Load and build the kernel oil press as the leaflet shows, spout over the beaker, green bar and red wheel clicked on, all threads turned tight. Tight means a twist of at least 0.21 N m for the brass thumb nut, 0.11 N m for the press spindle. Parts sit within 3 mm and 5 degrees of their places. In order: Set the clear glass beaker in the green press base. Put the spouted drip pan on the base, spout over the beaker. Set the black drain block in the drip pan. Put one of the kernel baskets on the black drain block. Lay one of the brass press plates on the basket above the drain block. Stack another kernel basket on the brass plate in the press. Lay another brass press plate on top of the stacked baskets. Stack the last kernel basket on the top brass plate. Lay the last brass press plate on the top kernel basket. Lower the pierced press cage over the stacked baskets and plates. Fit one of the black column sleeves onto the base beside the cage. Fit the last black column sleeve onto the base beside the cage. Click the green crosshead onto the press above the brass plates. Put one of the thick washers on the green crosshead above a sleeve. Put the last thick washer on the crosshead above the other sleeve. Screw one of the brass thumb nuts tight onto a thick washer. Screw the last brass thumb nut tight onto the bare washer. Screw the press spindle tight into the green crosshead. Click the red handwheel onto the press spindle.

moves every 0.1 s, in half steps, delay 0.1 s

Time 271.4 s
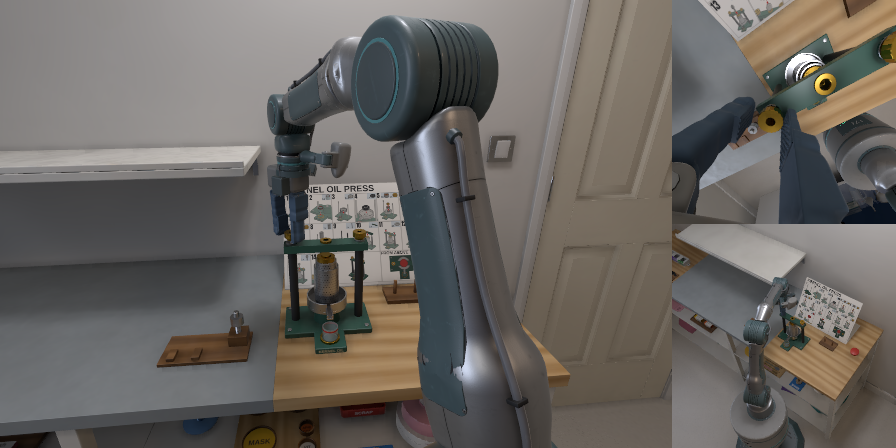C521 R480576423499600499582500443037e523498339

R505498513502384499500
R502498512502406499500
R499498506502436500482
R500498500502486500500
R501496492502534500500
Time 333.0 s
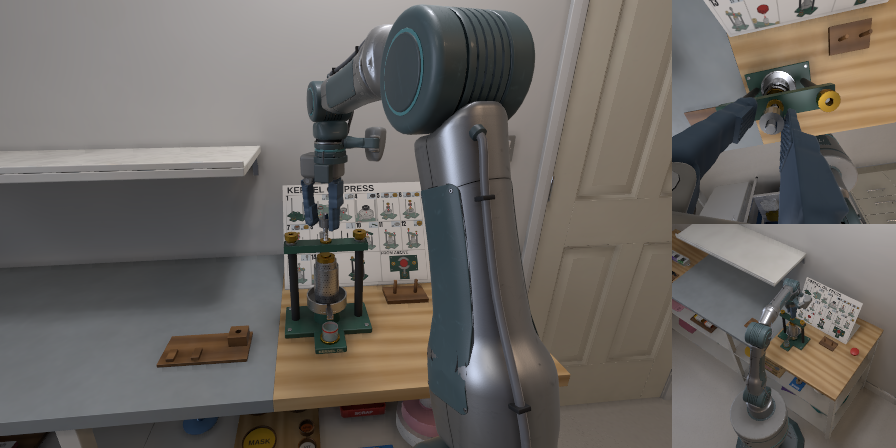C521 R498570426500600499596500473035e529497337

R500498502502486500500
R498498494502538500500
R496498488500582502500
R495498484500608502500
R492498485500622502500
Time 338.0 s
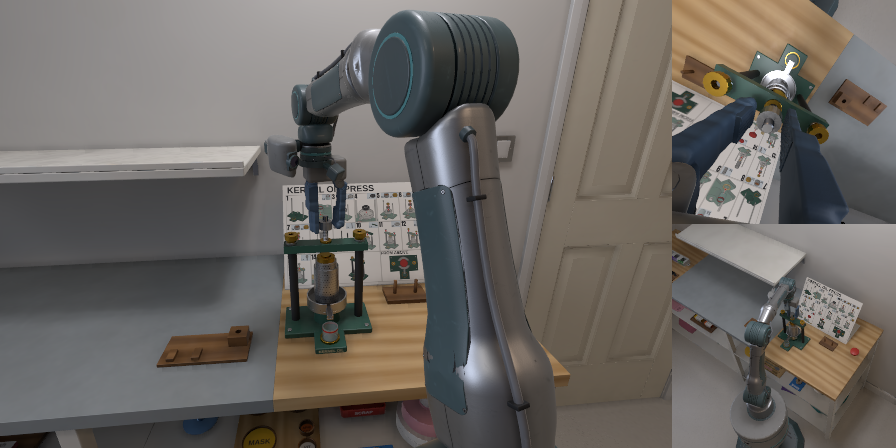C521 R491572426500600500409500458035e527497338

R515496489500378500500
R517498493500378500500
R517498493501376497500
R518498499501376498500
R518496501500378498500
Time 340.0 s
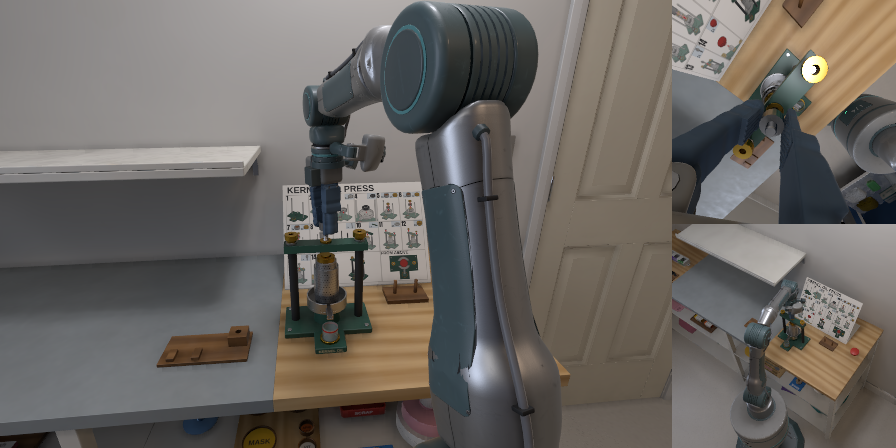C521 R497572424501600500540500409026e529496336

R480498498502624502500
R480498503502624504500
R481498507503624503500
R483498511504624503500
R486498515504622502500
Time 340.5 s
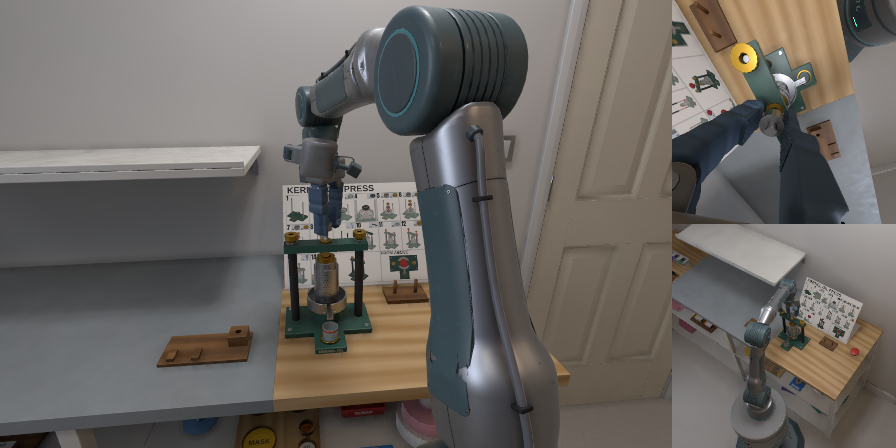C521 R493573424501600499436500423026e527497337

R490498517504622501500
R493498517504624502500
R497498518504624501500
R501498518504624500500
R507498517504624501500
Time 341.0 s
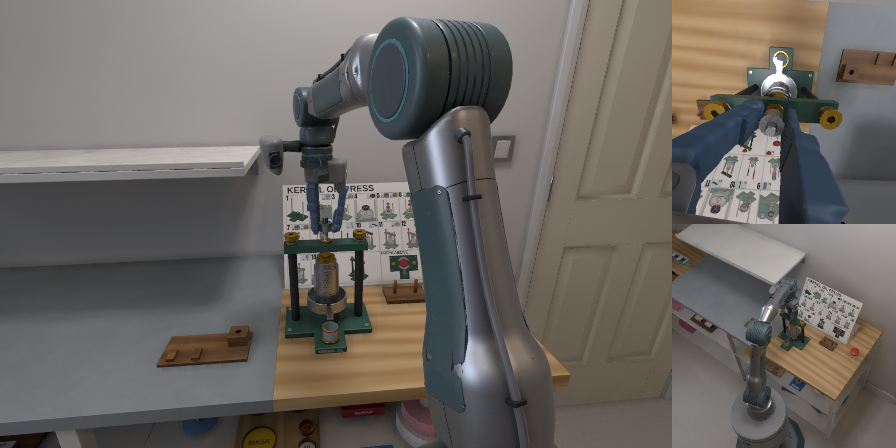C521 R491573428500600498403500523026e526498341

R509498516504624500500
R512498511504624499500
R514498508503624500500
R515498504504624500500
R516498501504624499500
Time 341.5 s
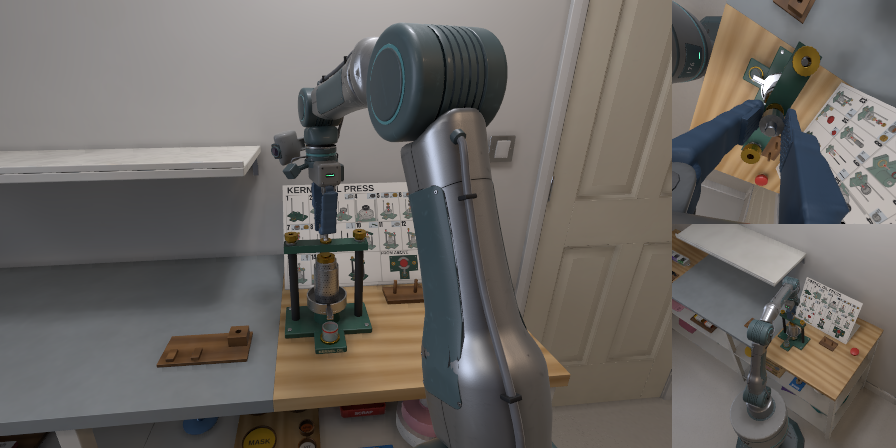C521 R494573430500600499477501597026e527499342

R516498498504624500500
R515498494504618499500
R512498492502598499500
R509498492502572499500
R505496494501540499500
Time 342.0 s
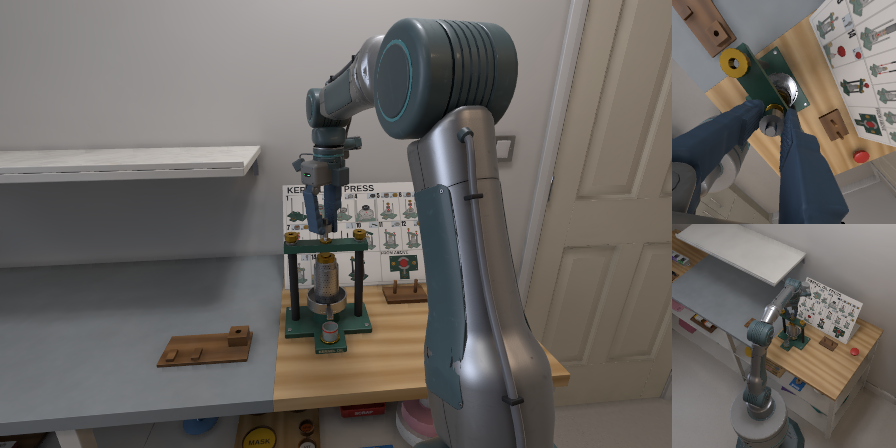C521 R497573430499600499573501569026e528498341

hold
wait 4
R503494495
hold
hold
R503494499501474498510
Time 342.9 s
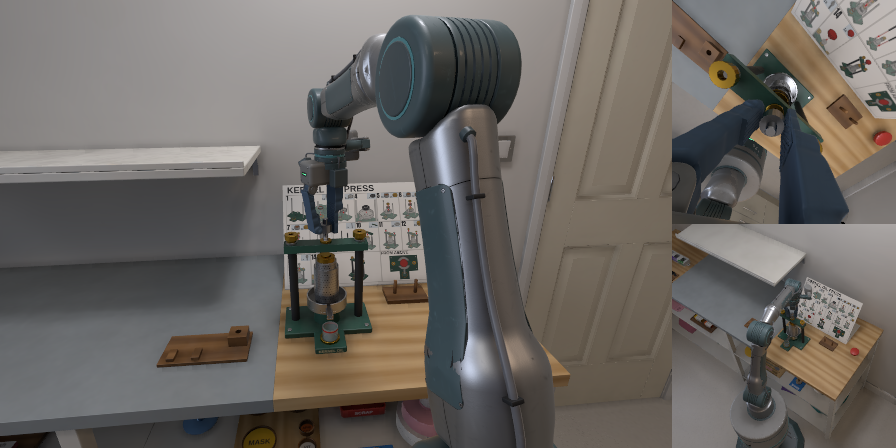C521 R497573430499600499584501555026e529498340

R501494503501446498509
R497494505501414498500
R490498507501392499500
R486500508502380499500
R486498502500378500500
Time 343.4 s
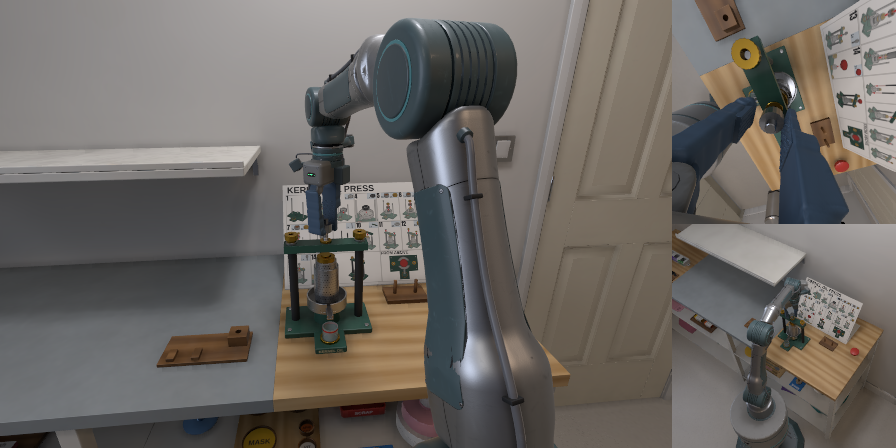C521 R496573431500600500542500591035e528498341

R485498496500376500500
R484498493500376500500
R486498490500378500500
R489496487498378499500
R493496483498378499500
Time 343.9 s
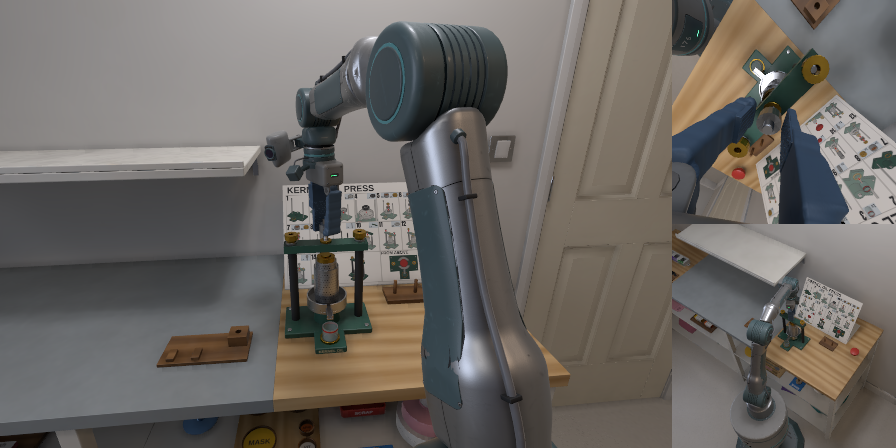C521 R492573431500600500437500578035e526499342

R495498484499378498500
R499498480500378500500
R501498481500378500500
R505496482498378500500
R509498484498376498500
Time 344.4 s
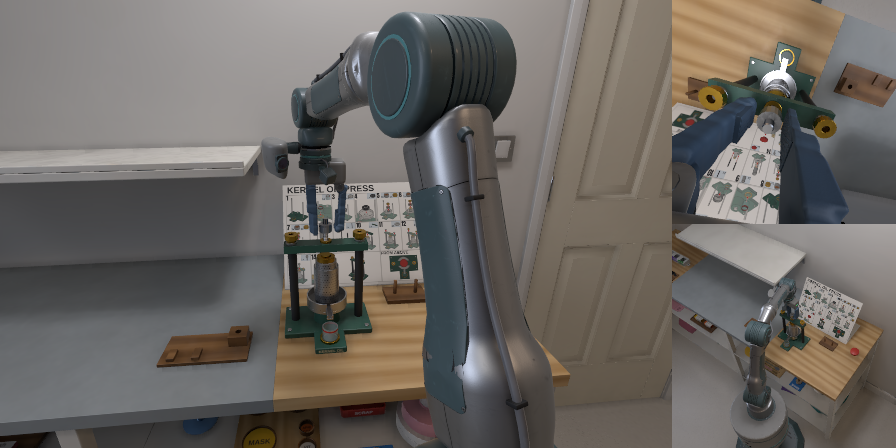C521 R491573427500600501402500479035e527497338

R513498486499376497500
R515498486500378497500
R518498490499378499500
R518498495499378498500
R518496499499378498500
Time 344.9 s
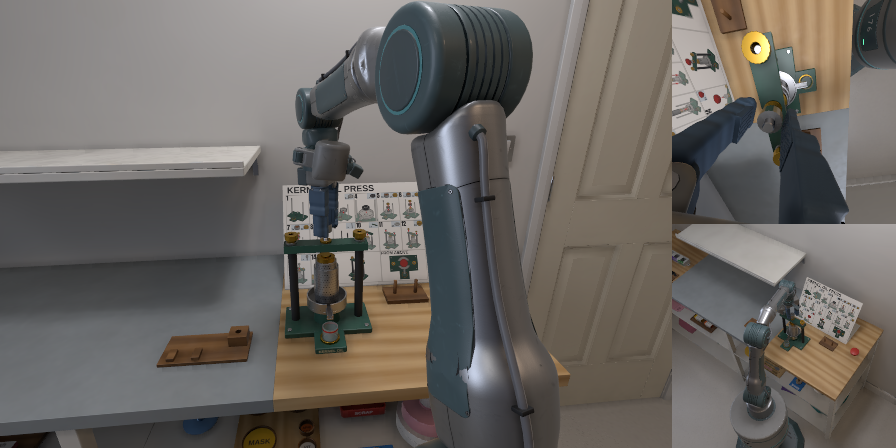C521 R494573423500600500476500403035e528496335

R518498503500378498500
R517498505500378500500
R514498508500376500500
R512496511501376498500
R509496513502382499500
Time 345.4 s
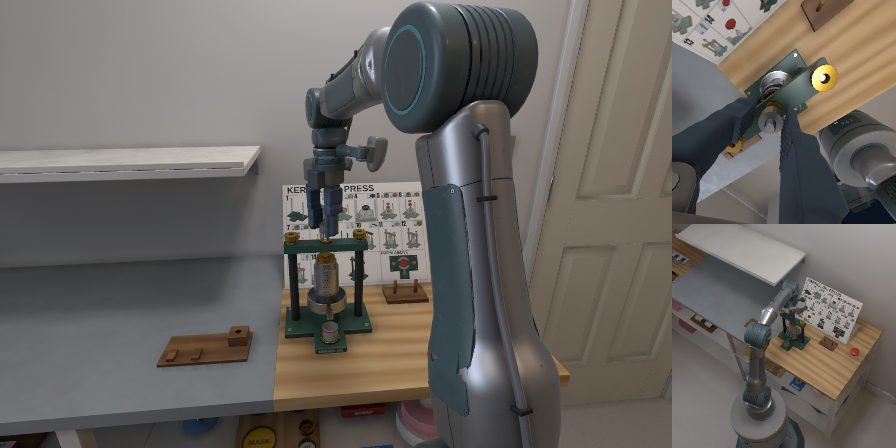C521 R498573425499600499576500435035e529496336

R504498512502402499500
R500498506502432499482
R498498500502486500500
R500498494502538500500
R498498488500582502500
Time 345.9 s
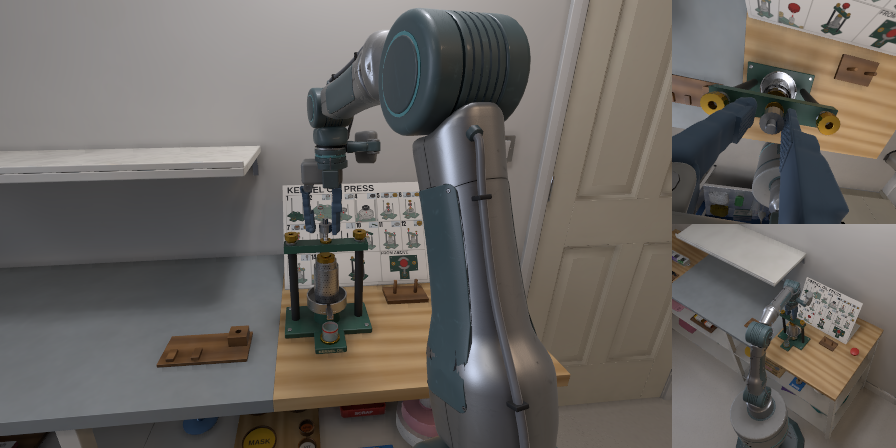C521 R498573427500600500600500499030e529497338

R495498486500610502500
R492498486501622502500
R489498488501622502500
R488498489501622502500
R486498492500622503500
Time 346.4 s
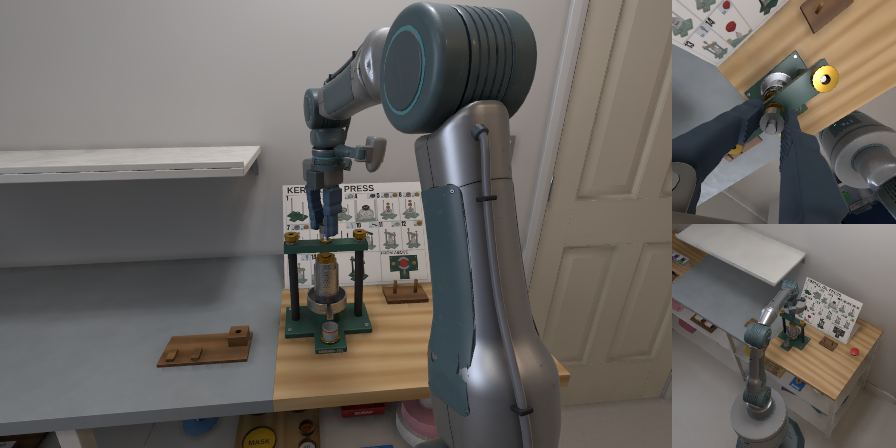C521 R497573425501600500559500419026e529496336

R485498496501622503500
R484498499502622502500
R484498503502622504500
R485498506503622503500
R487498509504624503500
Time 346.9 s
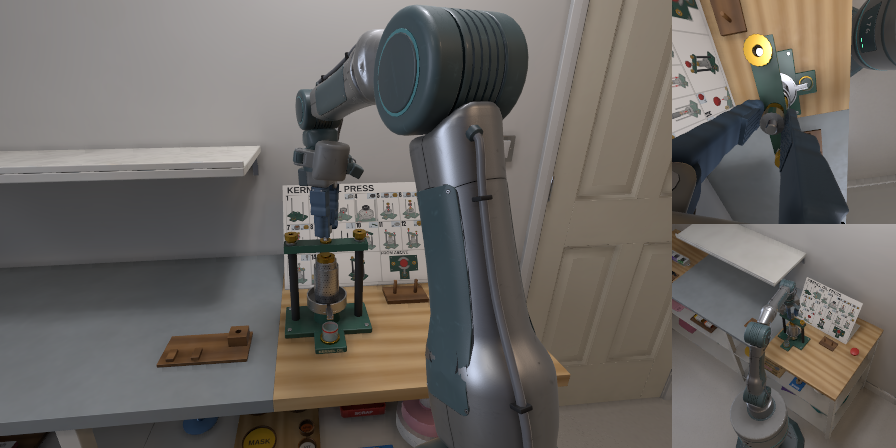C521 R493574424501600499455500411026e528497337

R491498511504624502500
R493498513503622502500
R497498514504622502500
R500498514502622500500
R503498514502622502500
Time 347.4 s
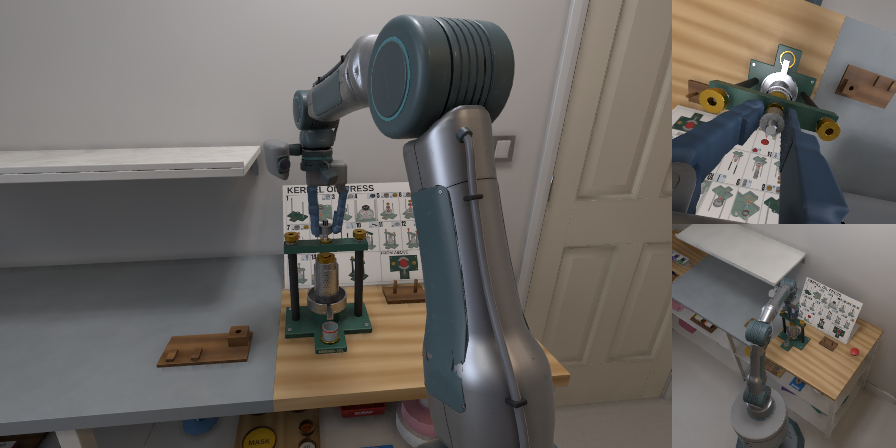C521 R491574427500600499400500501026e526498340

R506498513502622501500
R508498511503622501500
R511498509503622500500
R512498507503624500500
R514498502503624499500
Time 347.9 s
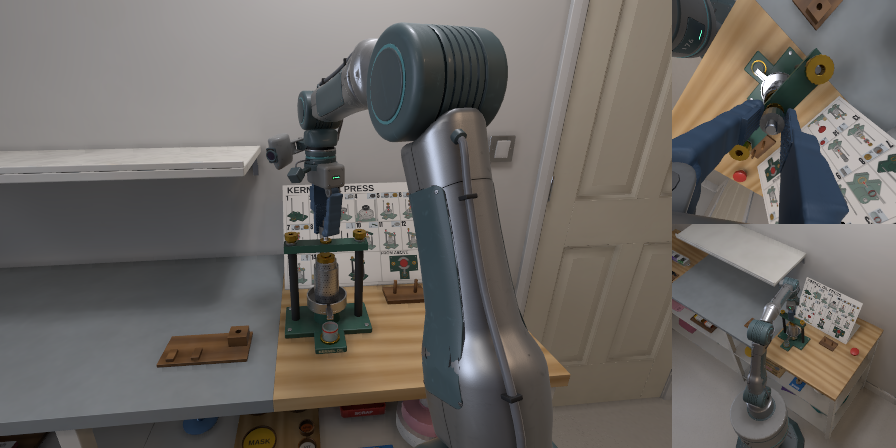C521 R493574430500600499456501590026e526499342

R515498499504622499500
R514498496504622500500
R513498493502618500500
R510496493502598499500
R508496494502572499500
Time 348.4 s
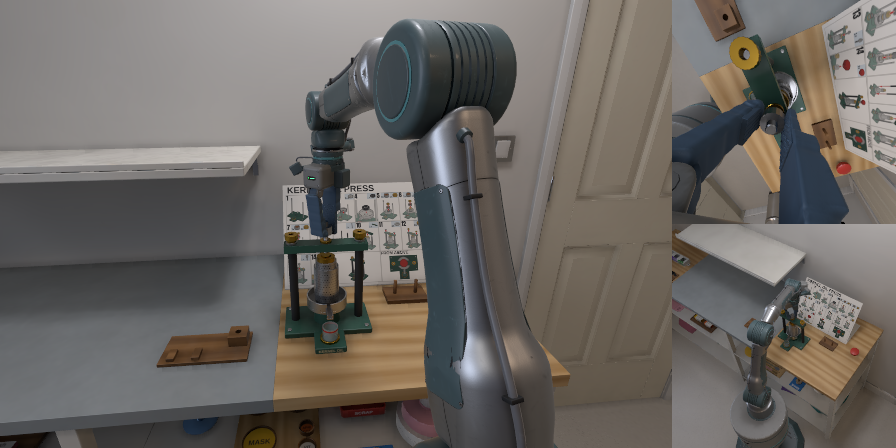C521 R497575430499600499560501580026e528498341

R504496496501540499500
hold
hold
hold
R501496503501478498510
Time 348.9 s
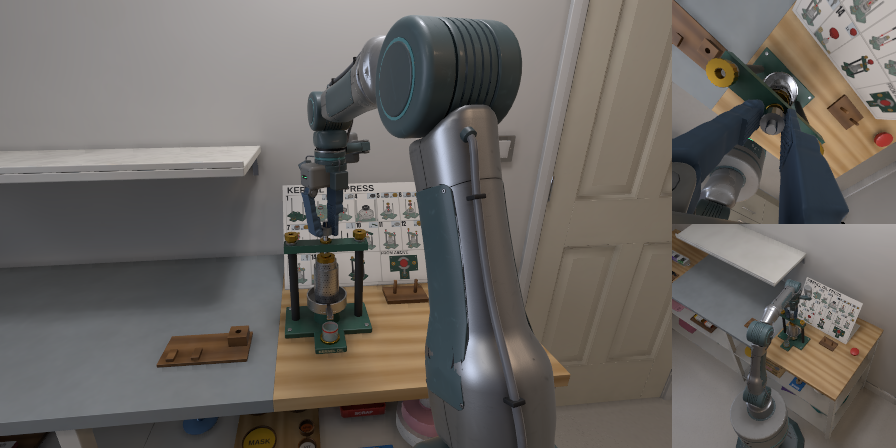C521 R498575429499600499583501556026e528498340

R500496504501452498509
R495496507501424498500
R492498506501402499500
R489498506502392499500
R487496502500390500500
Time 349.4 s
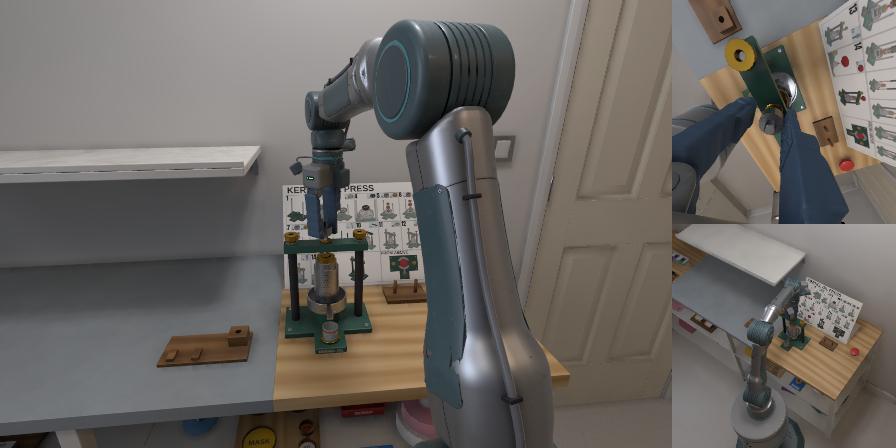C521 R496575431500600500546500589035e528498342

R487496499500390500500
R486498495500390500500
R487498492500390500500
R489498490500390500500
R491498488498392499500
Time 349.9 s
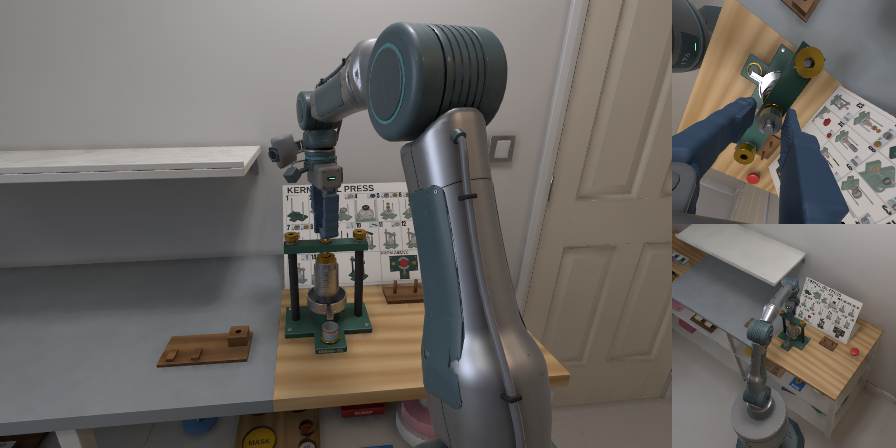C521 R493575431500600501451500587035e526499342

R494498486499392499500
R496498485497390500500
R498496483498390501500
R501496483500390500500
R505498484500394500500
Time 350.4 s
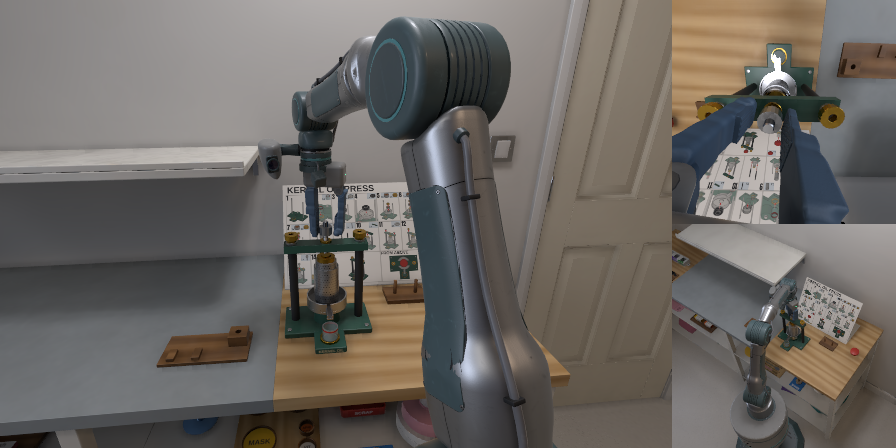C521 R491575428500600500400500506035e526498340

R506498487498412498500
R507498492499440497482
R504498497500490500500
R501498503500538500500
R500498509500578500500
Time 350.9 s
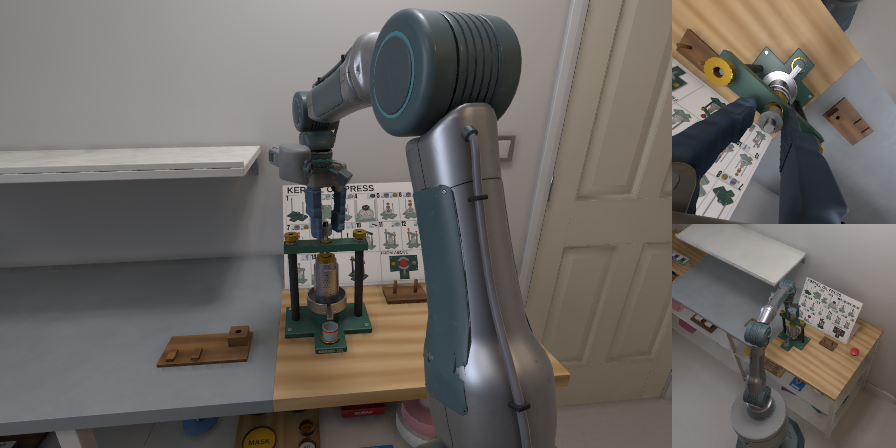C521 R491575425500600500415500447035e527497338

R498498510500602500500
R502498511501614502500
R502496510502616502500
R504496510502616502500
R506496509503618501500
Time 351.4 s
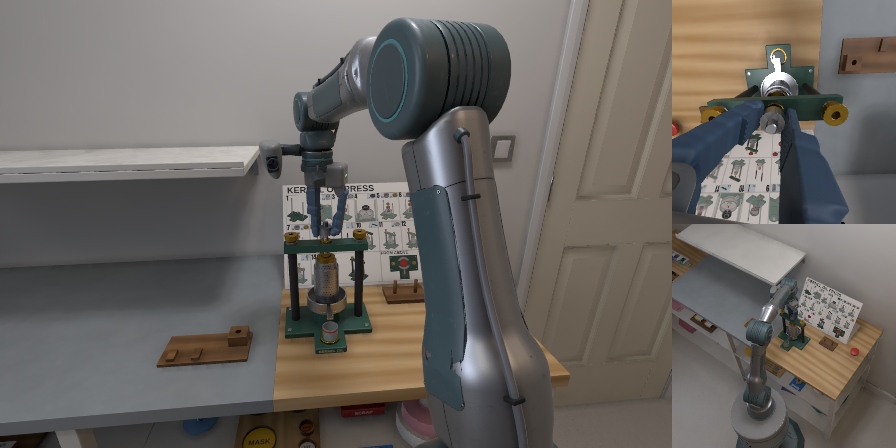C521 R492575429501600499405501532026e526498341

R507496507503618501500
R509496506504616501500
R512496503503616502500
R513496501504618501500
R512494498504618501500
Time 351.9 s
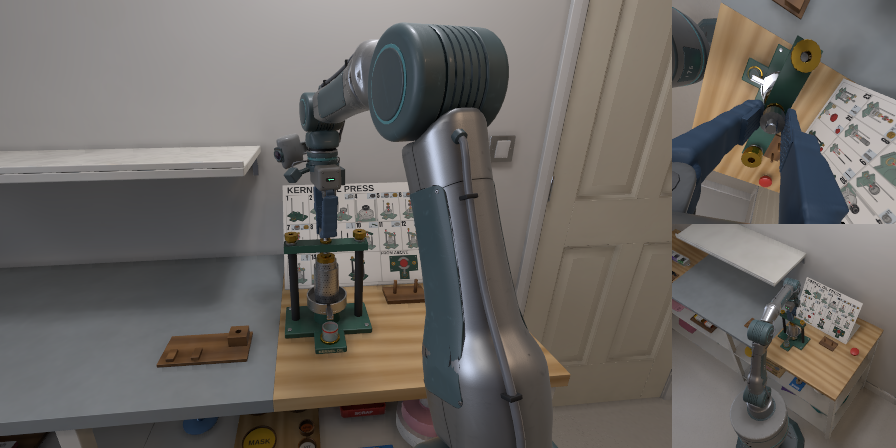C521 R494575431500600499481501598026e527499342

R512494495504612500500
R509494495502594499500
R506494495502570499500
R503494498503546500500
R502494499503528500500
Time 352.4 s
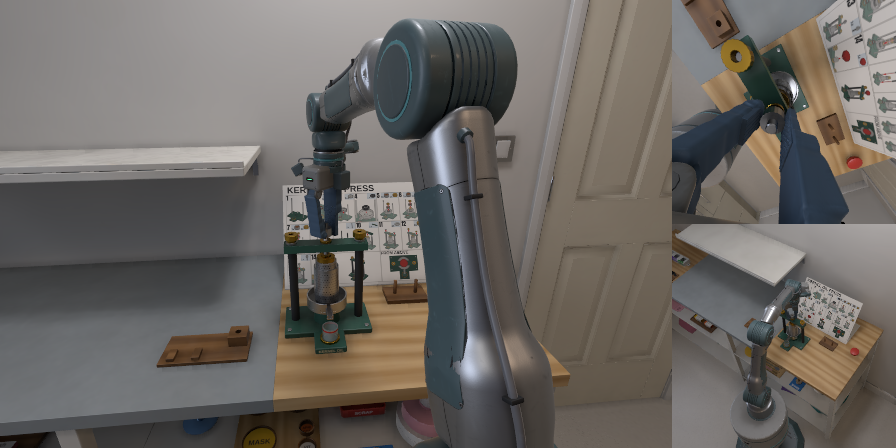C521 R497575430500600499564501577026e528498341

R501494499503514500500
hold
R500494500501504499500
hold
hold
R500494500503504500510
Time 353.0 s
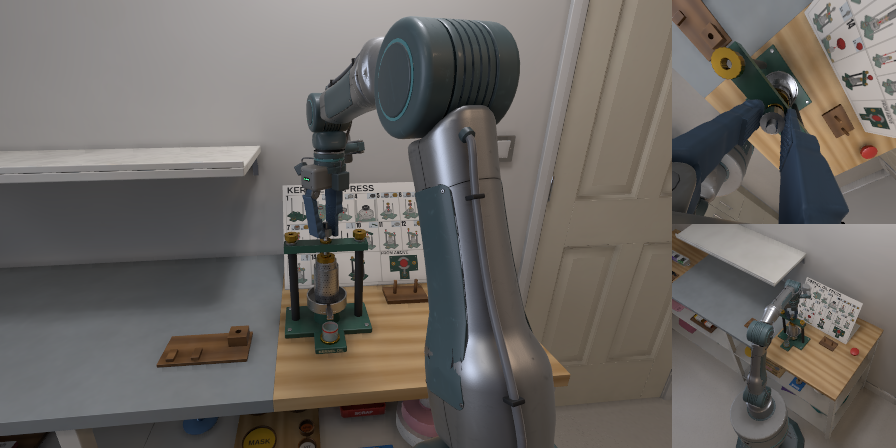C521 R497575430500600499573501569026e528498341

R500494500503504500509
hold
R500496497500502500500
hold
hold
hold
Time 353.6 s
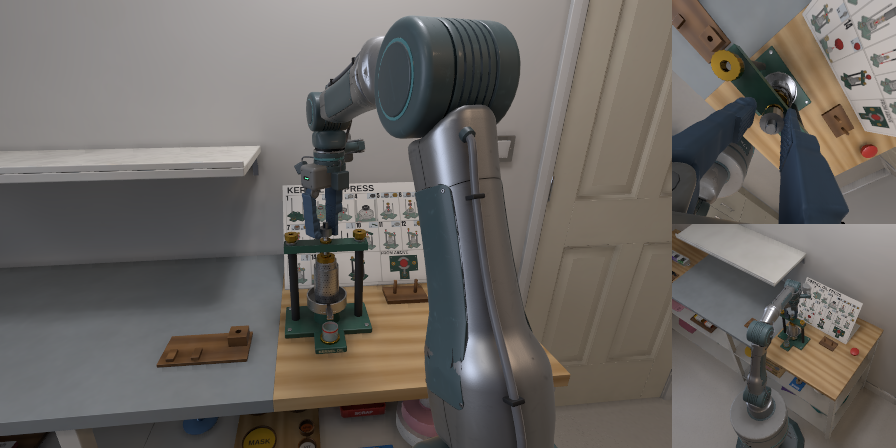C521 R497575430500600500574500567035e528498340

hold
R503478497
R504460499
R504448498
R507448501
R523452511
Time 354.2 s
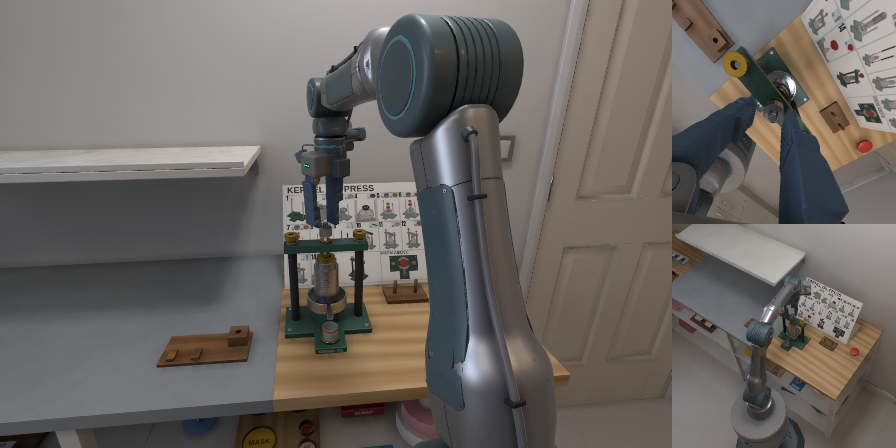C521 R498567430500600500574500568035e529498340

R547462523500498500534
R580482538500496500500
R605500550500496500500
R619518555499496499500
R620534554500494497500
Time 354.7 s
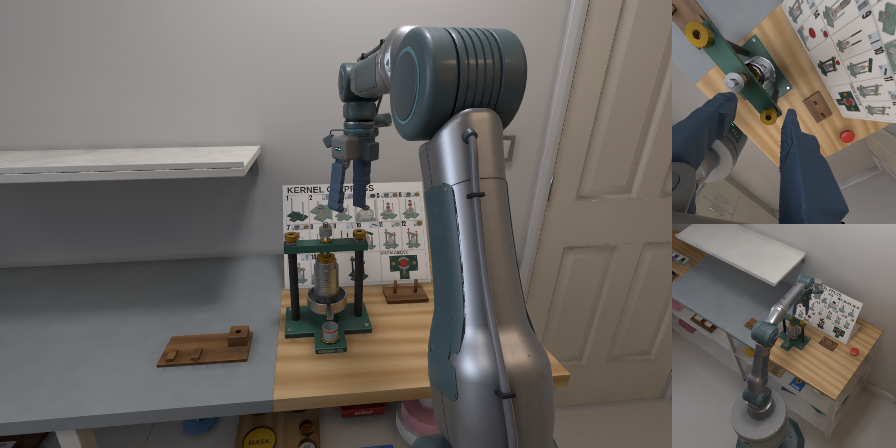C521 R516562439499600500572501569068e532499345

R613550552501494499500
R608560549501494499500
R606570547501494499500
R602576545501492499500
R598580544501492499500
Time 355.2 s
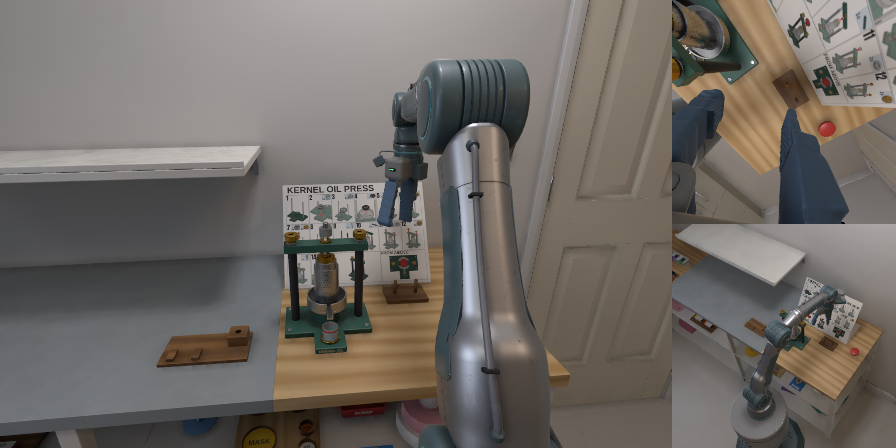C521 R544578453499600499568501573069e541505357

R597582543501494499500
R596584542501494499500
R597586541501494499500
R596586540501494499500
R594584540
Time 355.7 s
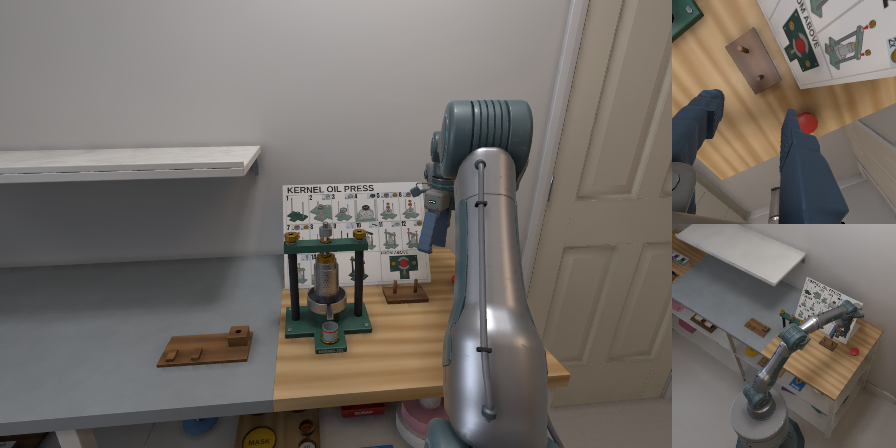C521 R570600464499600499564501577069e552516371

R593582538
R588578537502498499500
R570564529
R547544520
R522520510
